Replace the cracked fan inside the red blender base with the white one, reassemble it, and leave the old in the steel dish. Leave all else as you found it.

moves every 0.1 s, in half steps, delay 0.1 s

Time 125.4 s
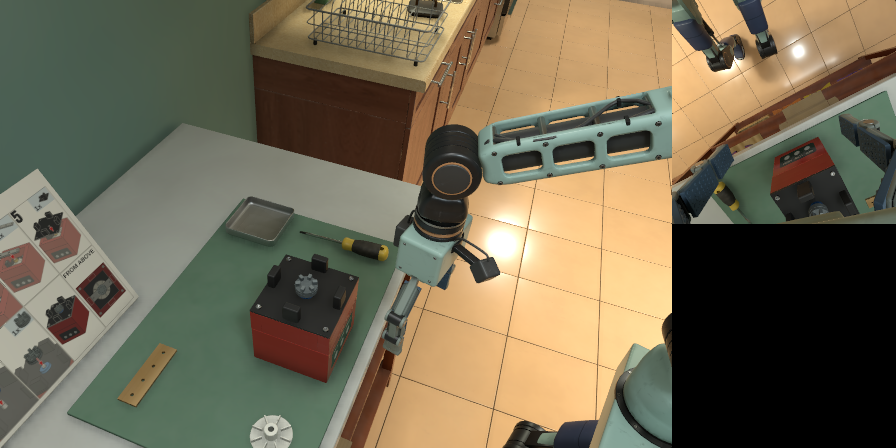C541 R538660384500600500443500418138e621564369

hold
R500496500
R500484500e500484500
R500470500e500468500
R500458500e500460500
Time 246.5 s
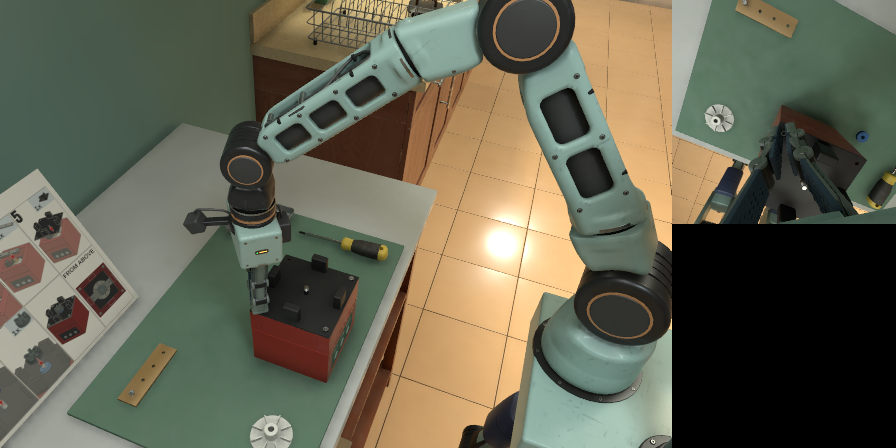C541 R477671399499600500468500595008e550552393

R500502500500400500500
R500502500500386500500e505510535
R500502500500382500500
R500502500500380500500
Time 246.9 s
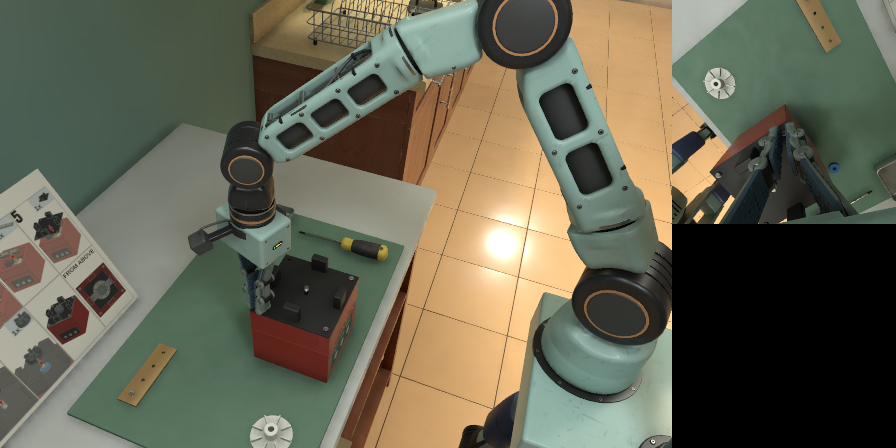C541 R477671399500600500418500557008e551553398

R500502500500382500500e504516539
R500502500500384500500
R500502500500384500500
R500502500500382500500e506520543
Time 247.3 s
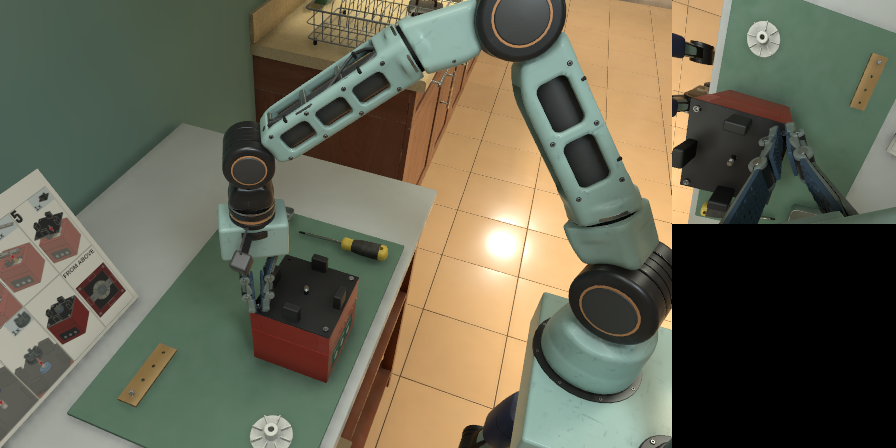C541 R477671399500600500402500482008e552556405

R500502500500380500500
R500502500500382500500
R500502500500382500500e504528543
R500502500500382500500
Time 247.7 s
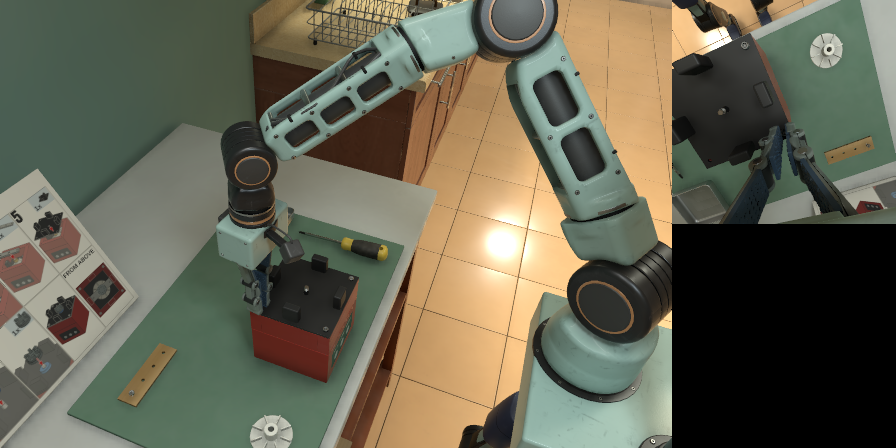C541 R477671399500600500462500408008e554560413

R500502500499382498500
R500502500500384500500e503534542
R500502500500382500500
R500500500500384500500
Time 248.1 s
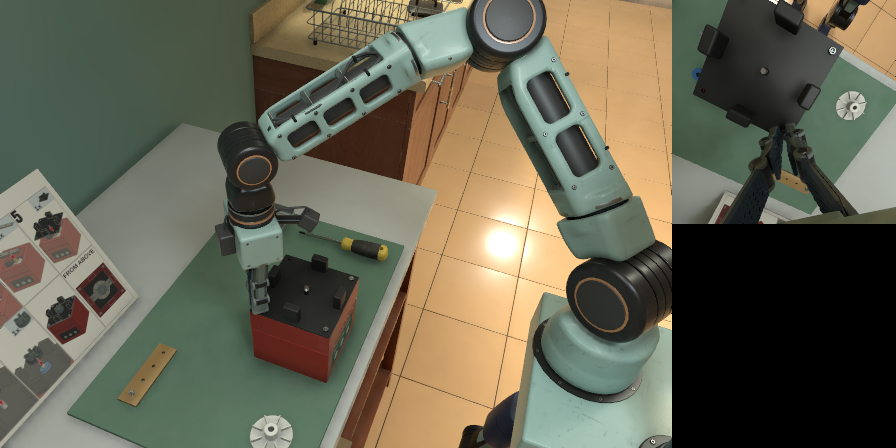C541 R477671399500600501548500413008e554567422

R500500500500384500500e501538536
R500500500500382500500
R500500500498382501500
R500502500500384500500e499540530
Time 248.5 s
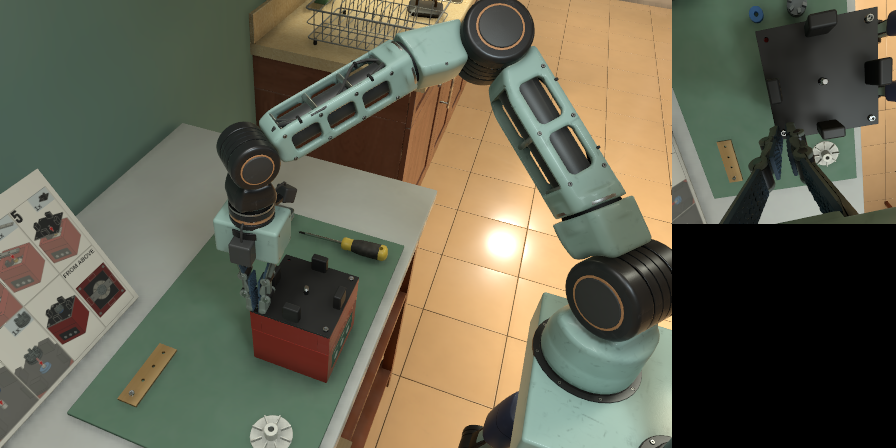C541 R477671399500600500599500483008e555574430

R500502500500384500500
R500500500500384500500e498540527
R500500500500384500500
R500500500500382500500
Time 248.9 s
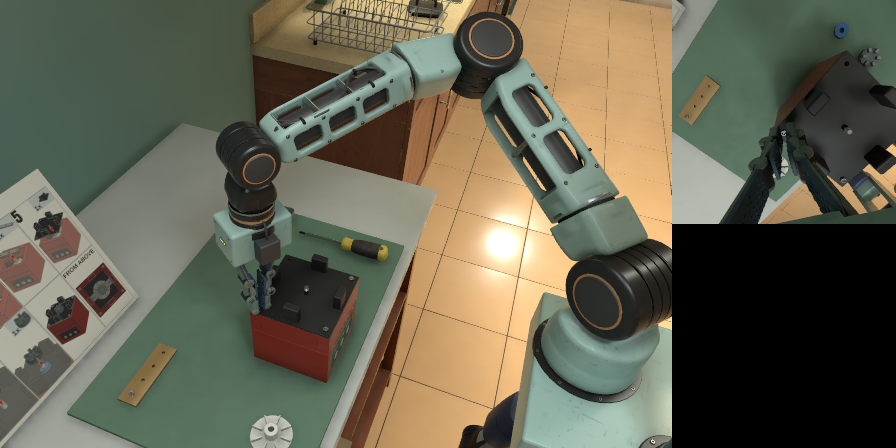C541 R477671399500600500576500565008e554583436

R500500500500382500500e496538519
R500500500500382500500
R500500500498402501500
R500500500498448501500
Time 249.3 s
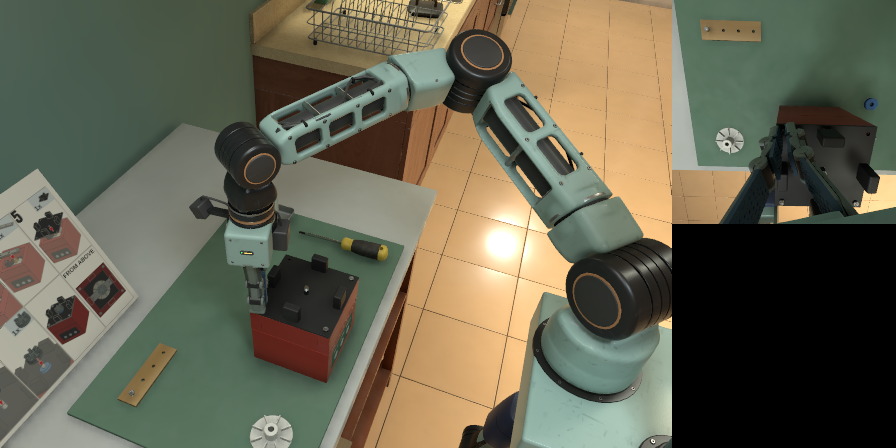C541 R477671399500600500496500600008e554590439

hold
R500502500500498500500
hold
hold
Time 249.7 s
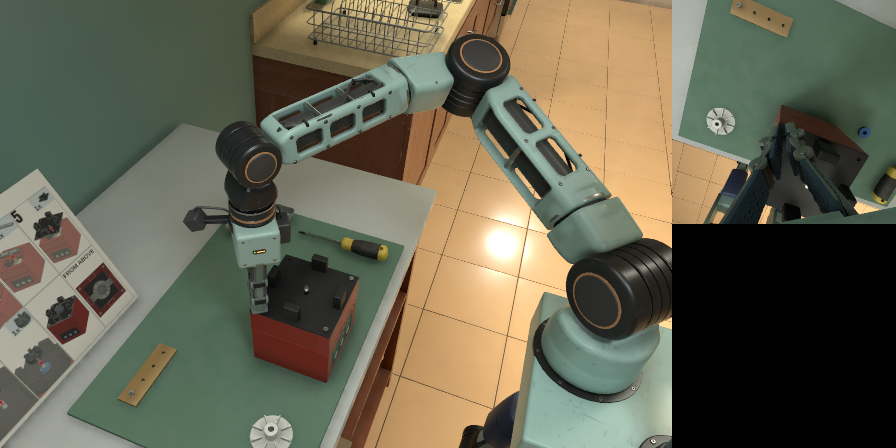C541 R477671399500600500473500596008e554592440

R500500500500550500510e500492496
R499500498500600500508
R499500498500616500500e501470485
R500498500500616500500
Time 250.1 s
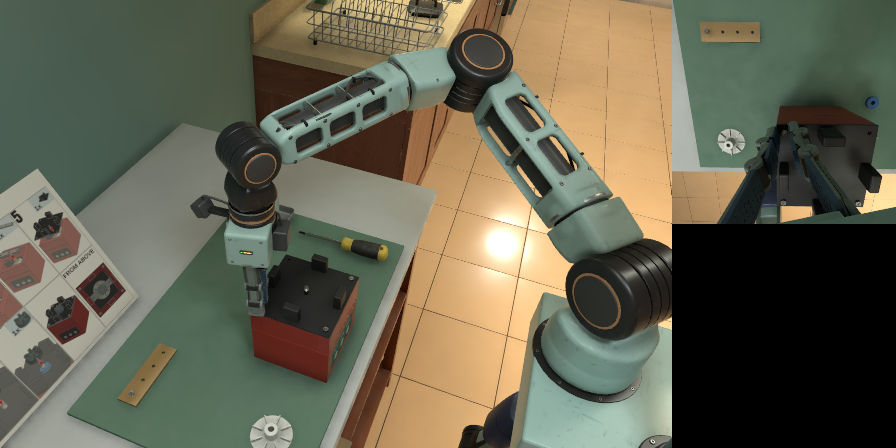C541 R477671399500600500521500598016e554589439

R501498502500618500500
R500500500500618500500e503466480
R499500498500616500500
R500500500497616499500
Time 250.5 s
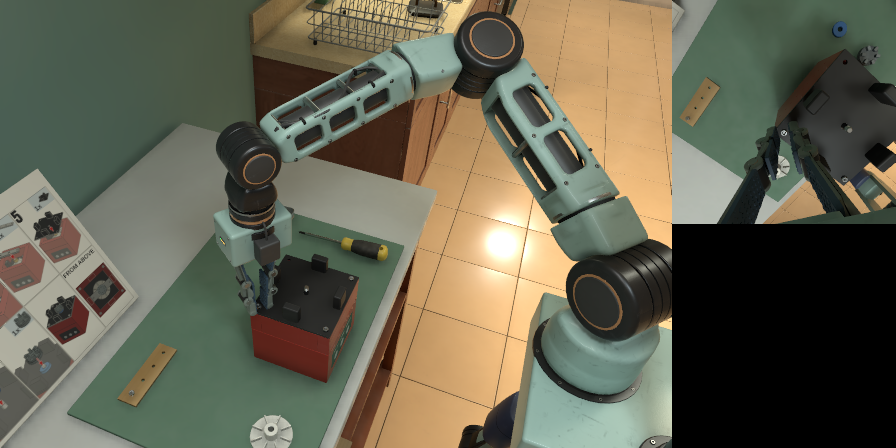C541 R477671399500600500589500546016e554581435

R500498500500618500500e501466476
R500500500500616500500
R500500500500616500500
R500500500500618500500e500466468
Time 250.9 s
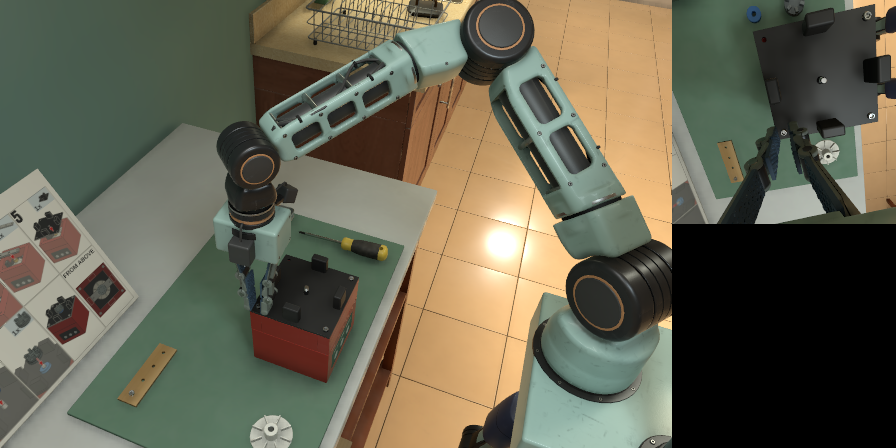C541 R477671399500600500592500460016e555574429

R500500500500618500500
R500500500500618500500
R500498500500616500500e498470467
R500498500498616501500
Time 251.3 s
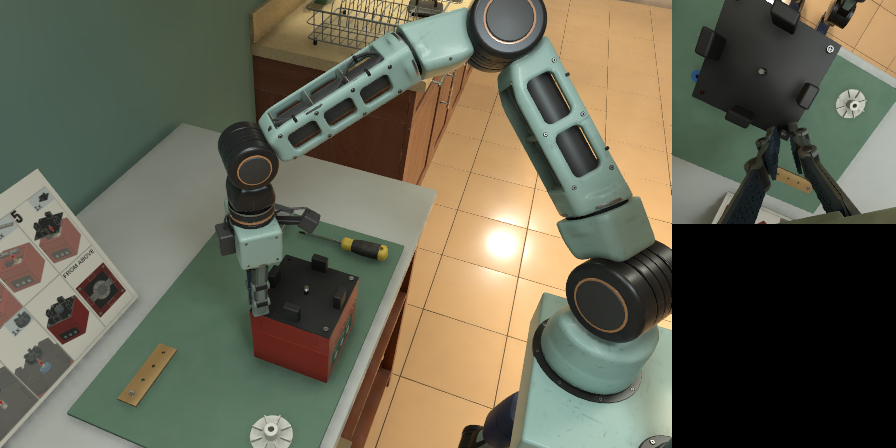C541 R477671399500600501526501403016e554566421

R501500502498616501500
R500500500499616498500
R499500498499618498500e494480464
R500500500500618500500
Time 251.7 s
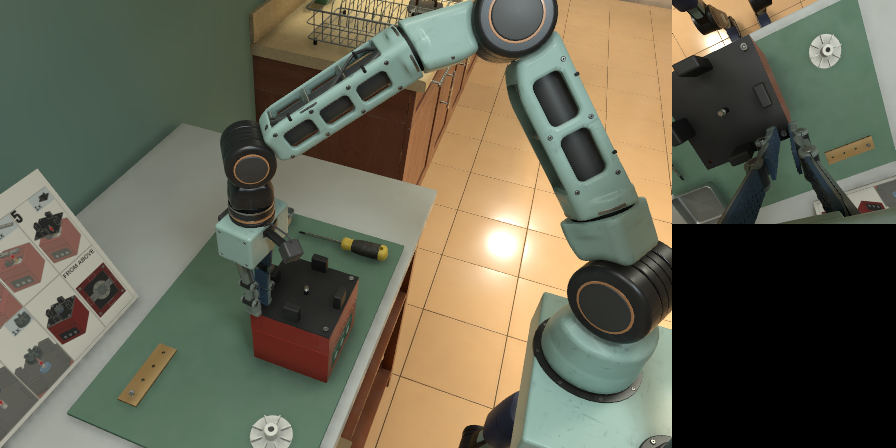C541 R477671399500600500451500413016e553560413

R501500502500618500500
R500500500500616500500e495484465
R500500500500616500500
R500500500500616500500
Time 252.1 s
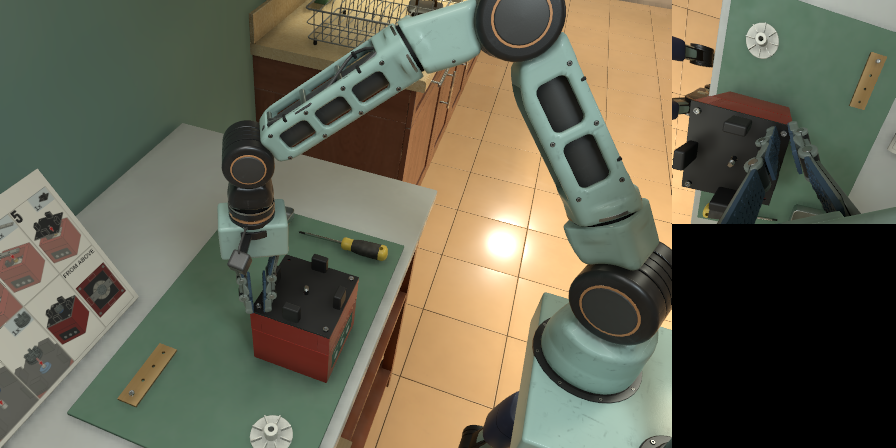C541 R477671399500600500400500494016e552556405

R499500498500618500500e494490468
R500502500500618500500
R501502502499616498500
R502500499499600498484
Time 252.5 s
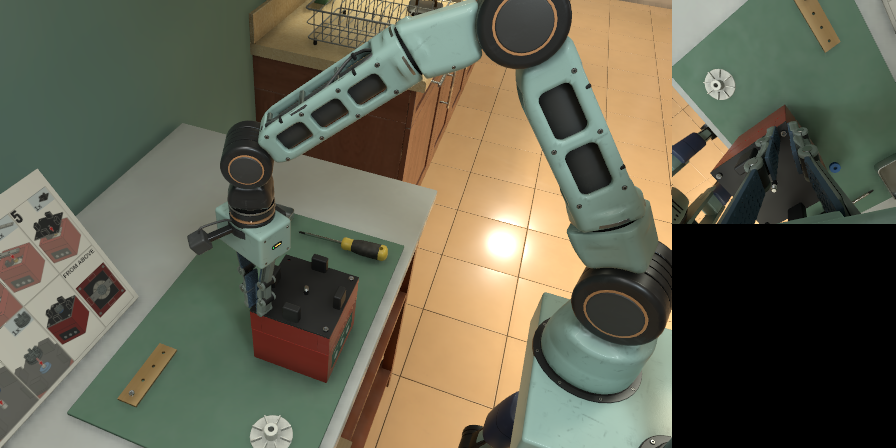C541 R477671399500600500425500566016e551553397

R500502500502518499500e499498498
R500500500503430501500
R500500500500388500500
R500500500500384500500
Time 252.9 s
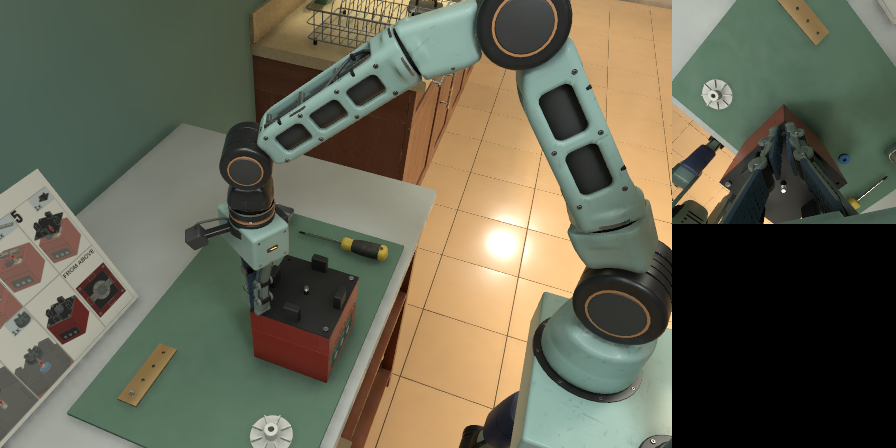C541 R477671399500600500428500570008e551553396

R500500500500384500500e507514540
R500500500500382500500
R500500500497384499500
R500500500497384499500
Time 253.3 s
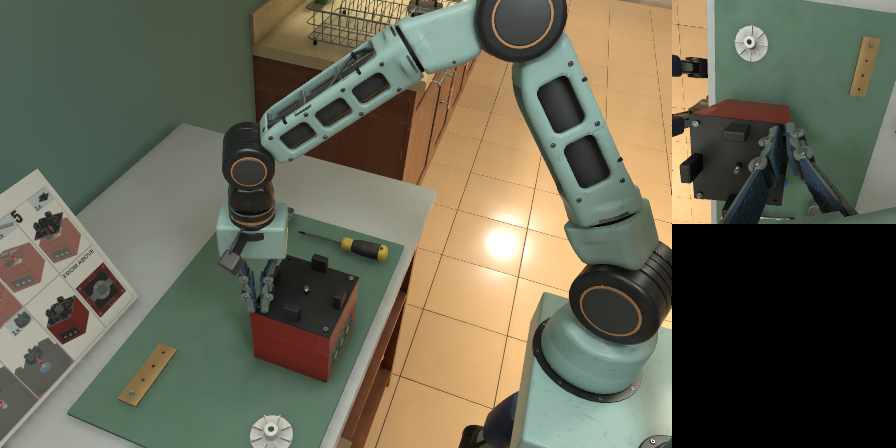C541 R477671399500600501400500499008e552555403

R500500500500382500500e505520541
R500500500500384500500
R500500500498384501500
R500500500498382501500e505526541
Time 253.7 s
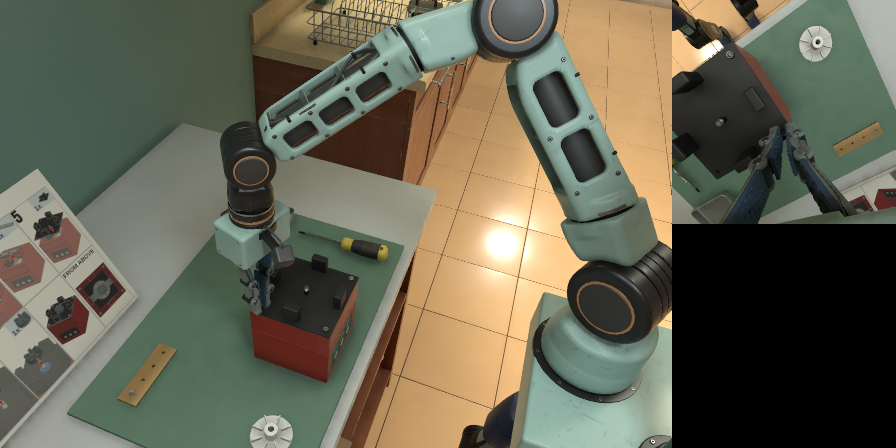C541 R477671399500600500446500416008e553559411

R500500500500382500500
R500500500500384500500e503530540
R500500500500384500500
R500500500500384500500e503534540
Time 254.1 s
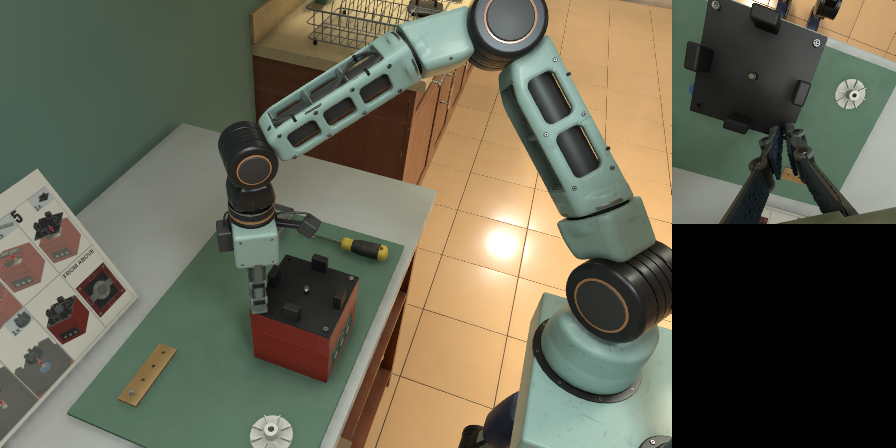C541 R477671399500600500532500405008e554565420

R500500500500382500500
R500500500498382501500
R500500500500382500500e500538534
R500500500500384500500
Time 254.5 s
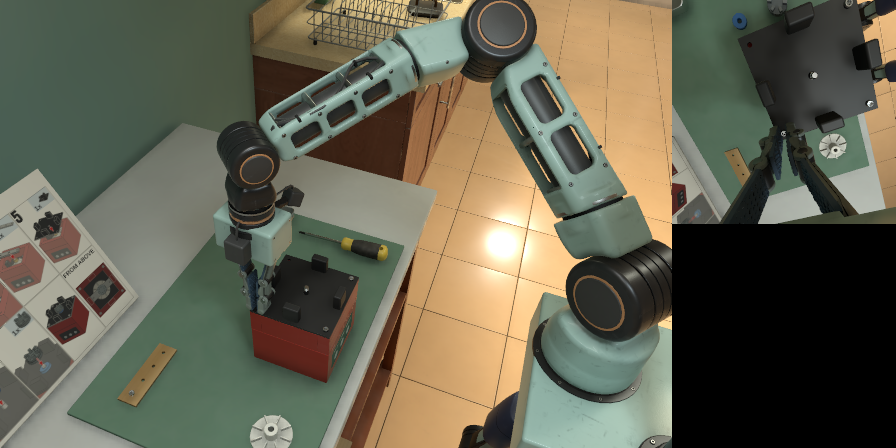C541 R477671399500600500594500466008e555572428

R500500500500382500500
R500500500500384500500e500538528
R500500500500382500500
R500500500498382501500
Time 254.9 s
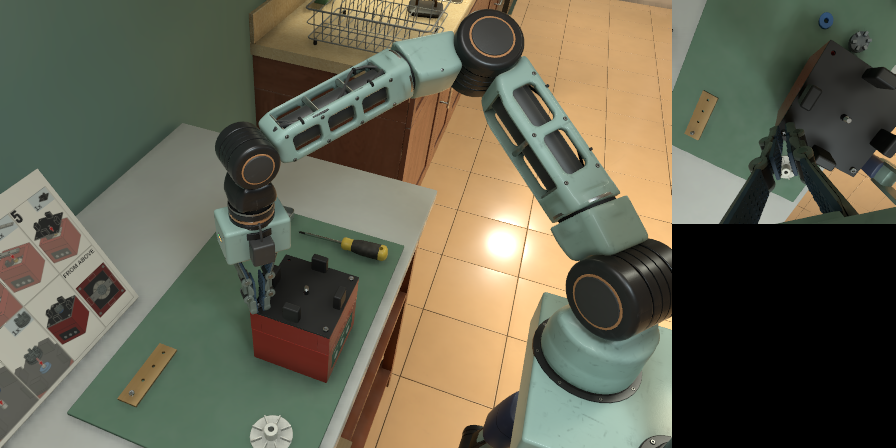C541 R477671399500600501586500551007e554580434

R500500500498382501500e498538522
R500500500500384500500
R500500500500382500500e498538518
R500500500500390500500
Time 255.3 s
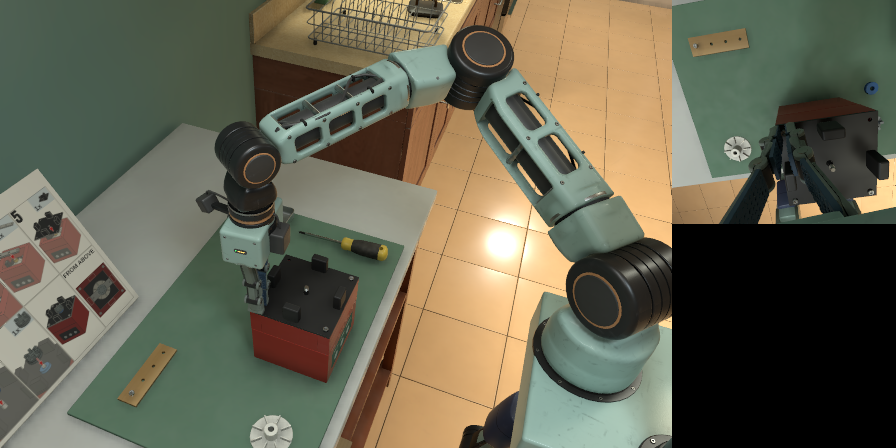C541 R477671399500600500515500599007e554588438

R500500500498432501500
R500500500498476501500
hold
hold
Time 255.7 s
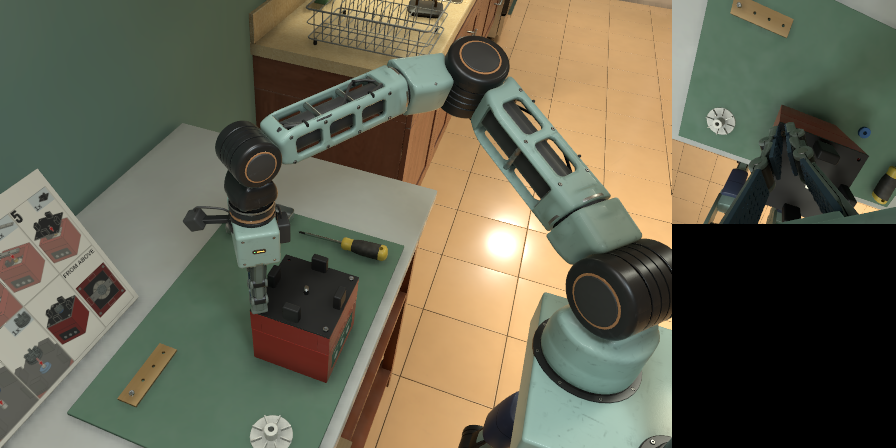C541 R477671399500600500473500596007e554592440

R500500500500550500510e500488494
R500500500500600500508
R500500500500618500500e501468485
R500498500500616500500
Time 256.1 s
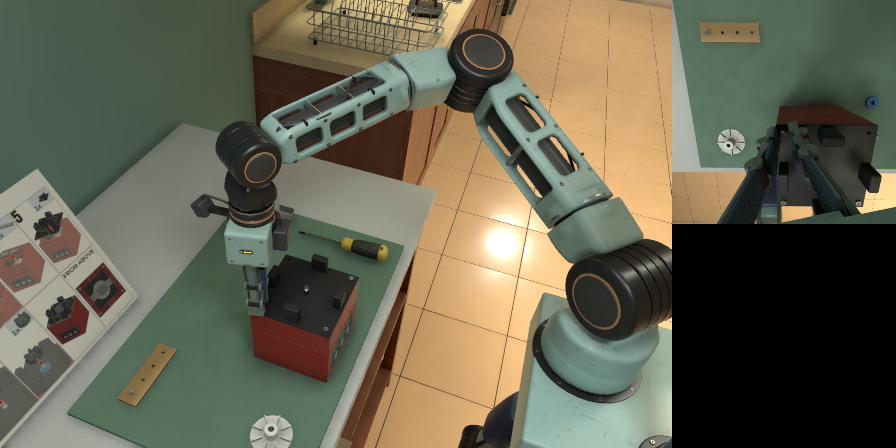C541 R477671399500600500521500598016e554589439

R500500500500616500500e502466482
R501500497499616498500
R500500500499616498500e500468478
R500500500500618500500
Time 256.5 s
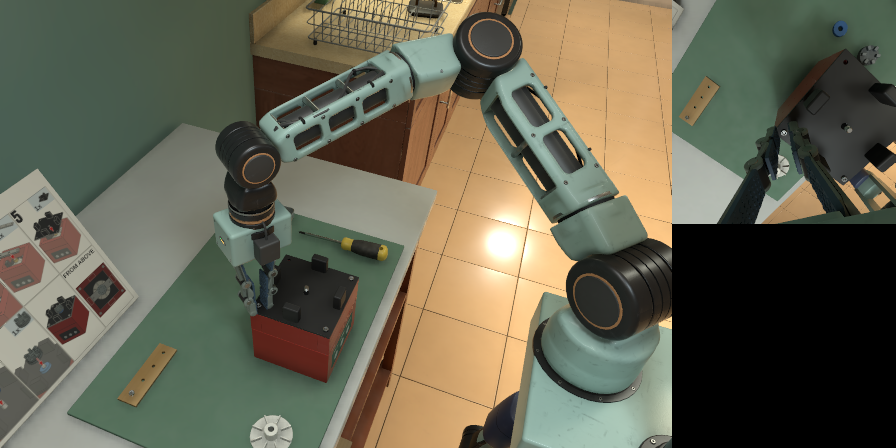C541 R477671399500600500589500546016e554582435

R500500500500618500500e502464473
R500498500500616500500
R500500500500616500500e500466472
R500500500500618500500
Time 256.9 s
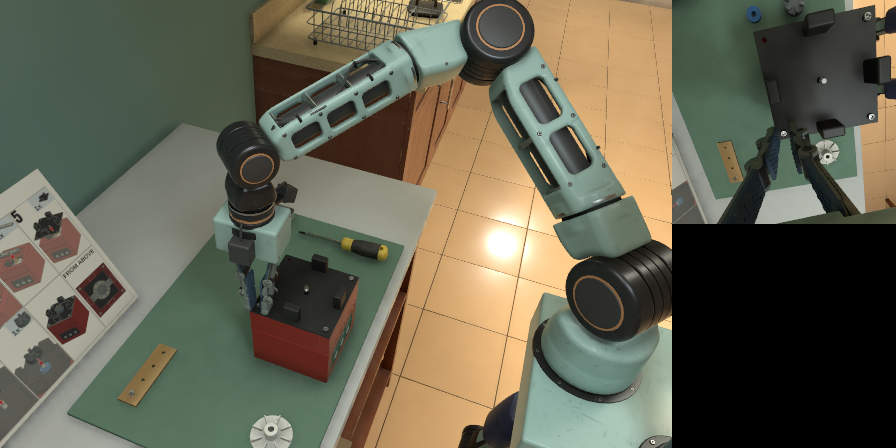C541 R477671399500600500592500460016e555574429

R500500500500618500500
R500498500500616500500e498470467
R500498500500616500500
R500500500500616500500
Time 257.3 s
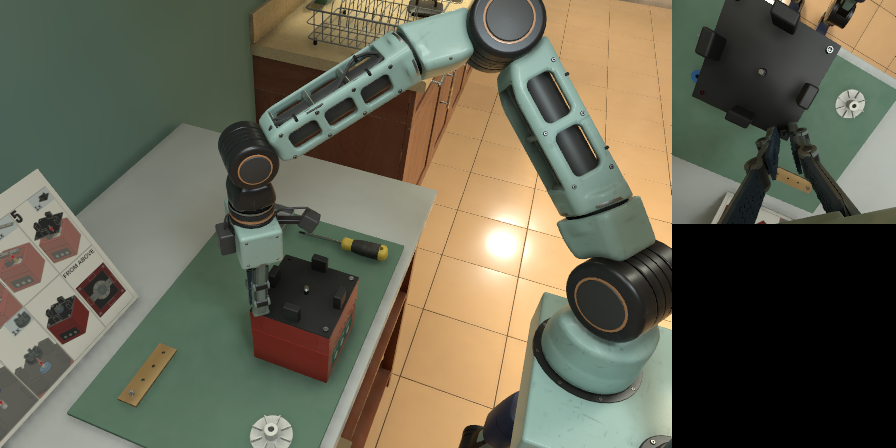C541 R477671399500600500526500403016e554566422

R500500500500618500500e496474463
R500500500500616500500
R500500500500616500500
R499500498500616500500e496480463
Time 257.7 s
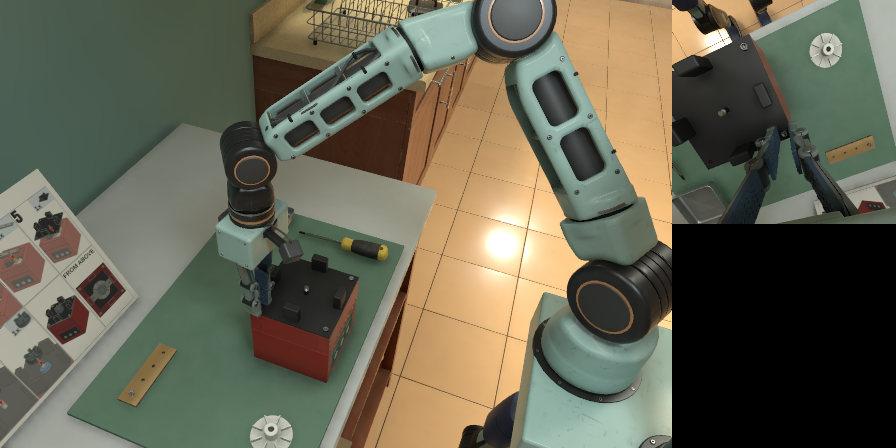C541 R477671399500600500442500419016e553560413

R500500500500616500500
R501500502498618501500
R500498500500618500500e496484467
R500500500500618500500
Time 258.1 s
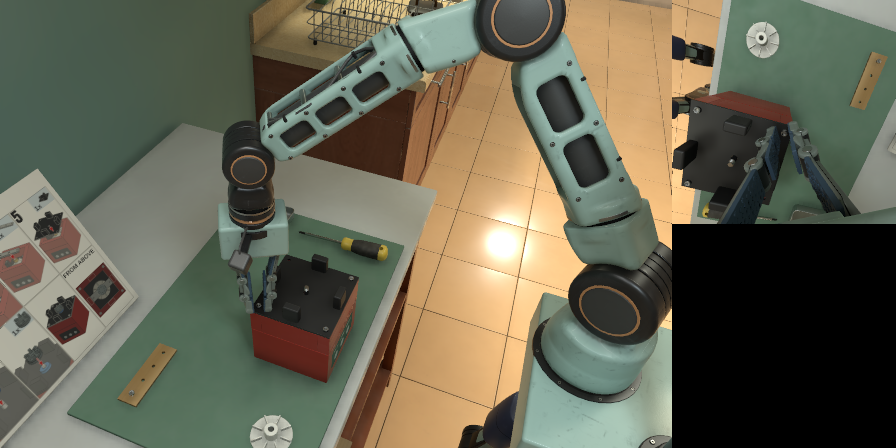C541 R477671399500600500400500495016e552556405

R500502500500616500500
R500500500500614500500
R500500500500616500500e495492470
R500500500500602500484
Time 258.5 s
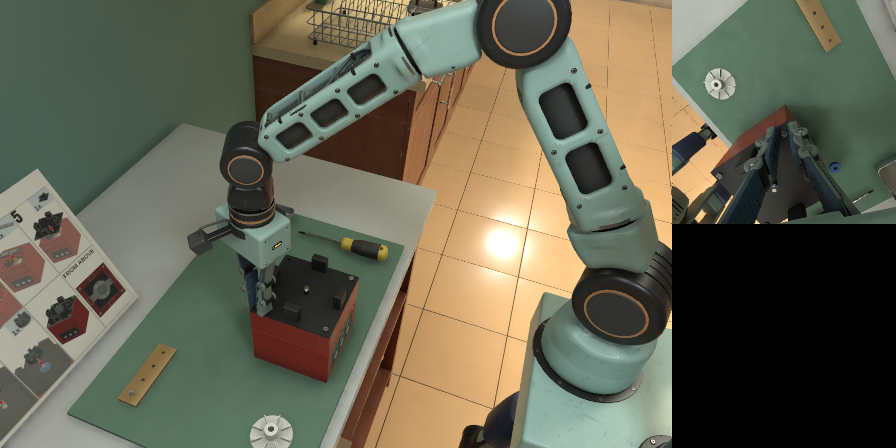C541 R477671399500600500432500574016e551553397

R500500500500518500500
R500500500500428500500
R500500500500390500500e505510535
R500500500500382500500
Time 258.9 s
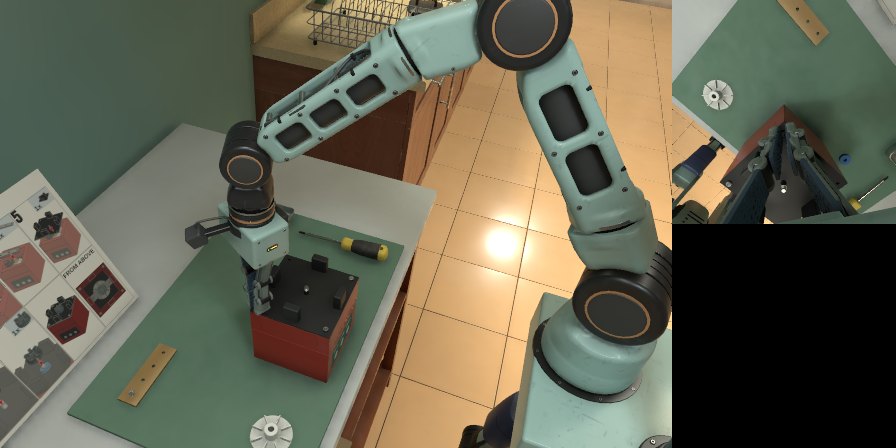C541 R477671399500600500429500570008e551553396

R500500500500382500500
R500500500500382500500e506514538
R500500500500384500500
R500500500500382500500
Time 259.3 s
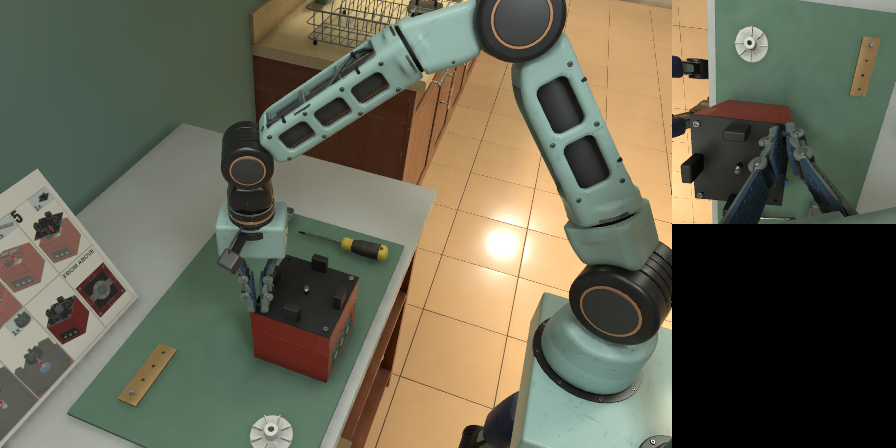C541 R477671399500600500401500488008e552555403

R500500500498382501500e507520540
R500500500498382501500
R500500500500384500500e506524543
R500500500500384500500
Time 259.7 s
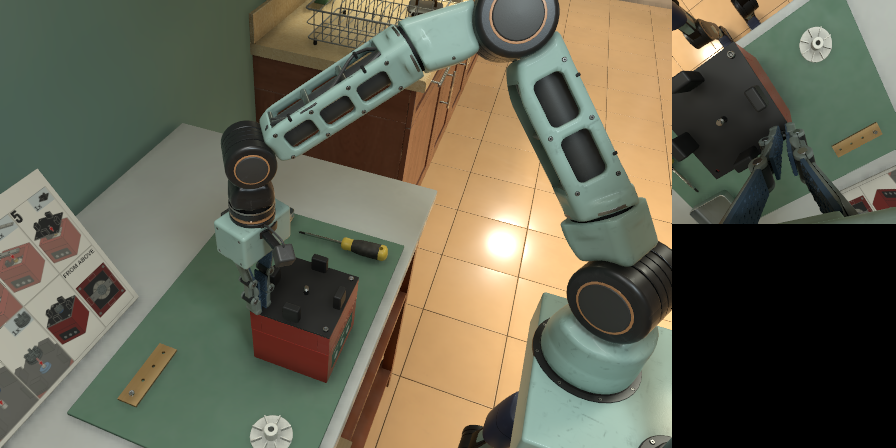C541 R477671399500600500447500415008e553559412

R500500500500384500500
R500500500500384500500e503530540
R500500500500384500500
R500500500498382501500
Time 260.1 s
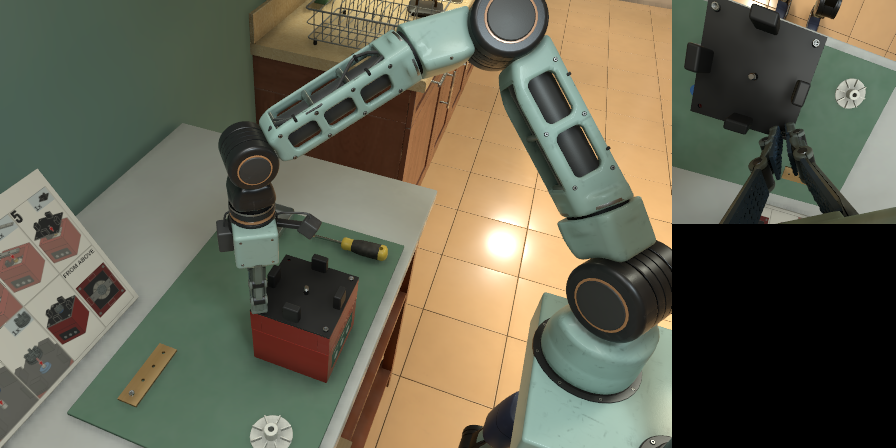C541 R477671399500600501532501405008e554565420

R499500498500384500500e502536538
R499500498500382500500
R499500498500382500500
R500500500500384500500e499538530
